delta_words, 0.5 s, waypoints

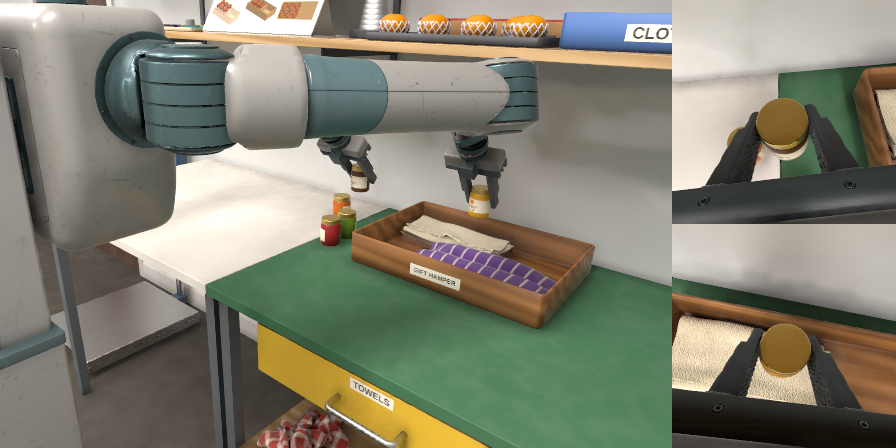R 368 389 1202, 34 82 46, 80 1 -60, 51. L 84 386 1376, 41 71 58, 81 0 -58, 51. Base. Camera 529, 1 36 93, 100 -3 0

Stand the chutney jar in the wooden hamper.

R right 149 down 18 near 85 cw 9 close 6 L right 108 down 17 near 164 cw 6 close 6 B500500500
